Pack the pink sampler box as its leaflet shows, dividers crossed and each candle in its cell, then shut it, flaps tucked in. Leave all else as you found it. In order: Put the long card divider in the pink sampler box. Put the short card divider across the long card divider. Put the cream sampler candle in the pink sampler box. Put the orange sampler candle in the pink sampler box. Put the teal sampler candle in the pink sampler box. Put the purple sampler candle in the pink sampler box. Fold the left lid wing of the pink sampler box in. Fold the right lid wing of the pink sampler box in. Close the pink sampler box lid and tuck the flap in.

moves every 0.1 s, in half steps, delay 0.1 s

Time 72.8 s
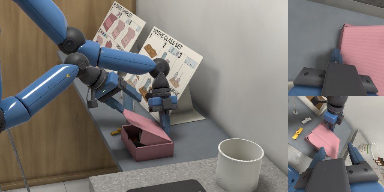C524 R496669605574562527567433468071e401650531 L528704622516588456406500466000e442629644

R500516500
R504510500
R504508500
R503512501
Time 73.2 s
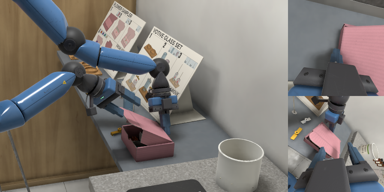C524 R496671605575559528566432468071e399650529 L528703622516588456406500466000e442629644

R500518500
R500522500
R503526501
R505528502
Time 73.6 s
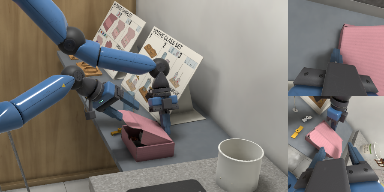C524 R495676604575560528566432468071e399650528 L528703622516588456406500466000e442629644

R508530503
R510530504
R515526505
R517524504
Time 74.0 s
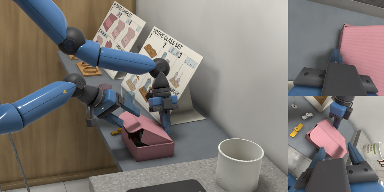C524 R497682605575560528566432468071e399650529 L528703622516588456406500466000e442629644

R517522506500500500500
R519520505498500505500
R517520506495502515500
R515518505492502523500
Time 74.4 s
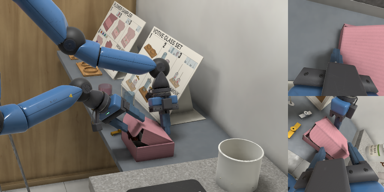C524 R501687606572564527570435469071e403650534 L528703622516588456406500466000e442629644

R510516504492500523500
R505512502492500518500
R503504501496500510500
hold
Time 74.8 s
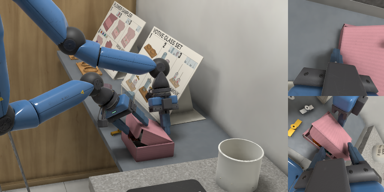C524 R502689607563574523578443472071e407650538 L528703622516588456406500466000e442629644

hold
hold
R499510503496500510491
R499520503491500521500
R501520504491500525500
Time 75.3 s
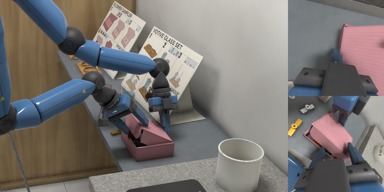C524 R502691607558579522581448474071e411650541 L528703622516588456406500466000e442629644

R503518503491500527500 L500498500
R498512501493500520500 L508484503
R492508497 L516464509
R485510495499502503500 L513436516
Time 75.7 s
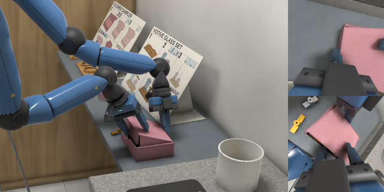C524 R502694607545588517588459477063e415649545 L529701623516588456406500466000e443628645

R482512492 L499418524
R485518495 L472422539499498498500
R490524497 L445436552499498496500
R493526498 L426444562499498496500
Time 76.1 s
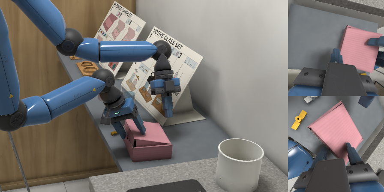C524 R499697606545588516588460476062e413650543 L526685630517588456406501465000e434635648

R496526500 L419448567499498498540
R498520501 L421456561501500502540
R500514500 L429464550501502504540
L449474533500504504540
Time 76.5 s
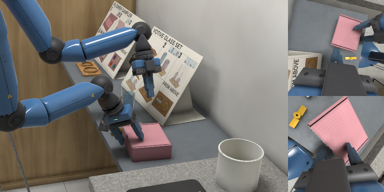C524 R498702606545588516588460476063e413650543 L509674643519588457407502464000e421642651

L467484520498504505540
L487492510499502503540
L497498503501500502538
hold
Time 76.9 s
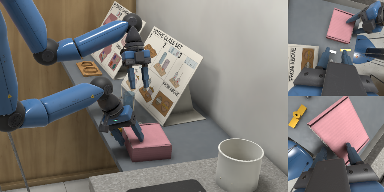C524 R499703606545588516588459476062e413650543 L503671647516588456406500466054e420642652

hold
hold
hold
R497484499
R492462497
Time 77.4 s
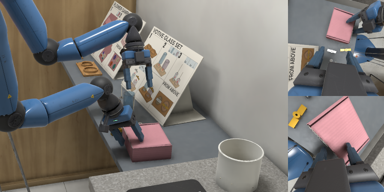C524 R498702606545588516588459476062e413650543 L503671647516588456406500465070e420642652

R483442494
R473430491
R468424489
R468426489
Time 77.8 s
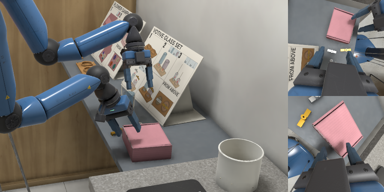C524 R494689605545588516588460476062e410650541 L503671647516588456406500465070e420642652

R475444491
R487466494
R495484498
hold
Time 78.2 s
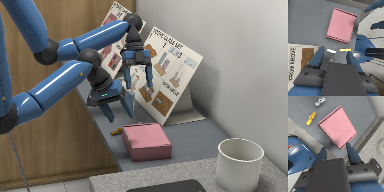C524 R489678603544588516588460476062e409650540 L503671647516588456406500465070e420642652

hold
L499500498
hold
hold
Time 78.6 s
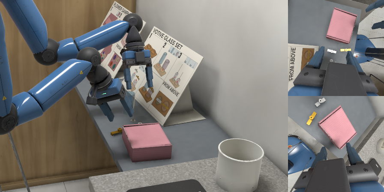C524 R489678603544588516588460476062e409650540 L503671647516588456406500465070e420642652

hold
hold
hold
hold
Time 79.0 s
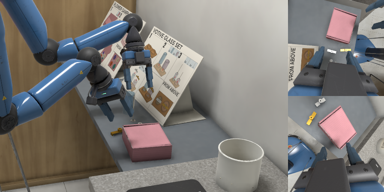C524 R489678603544588516588460476062e409650540 L503671647516588456406500465070e420642652

done
